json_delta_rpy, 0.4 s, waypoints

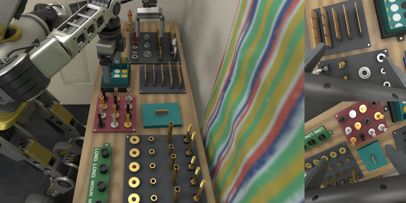R 403 -13 272, 0 0 -100, 0 100 0, 110. L 456 396 161, 11 -50 -86, -96 17 -22, 110. Base. Camera 619 -617 777, -9 68 -72, 99 17 4

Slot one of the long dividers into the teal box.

{"right": {"position": {"x": 0.1, "y": -0.2, "z": -0.3}}, "left": {"position": {"x": 78.4, "y": -71.4, "z": -16.7}, "rotation": {"roll": 11.9, "pitch": 11.8, "yaw": 12.5}}, "base": {"forward": -0.2, "left": 0.0, "turn_left": 0.0}}
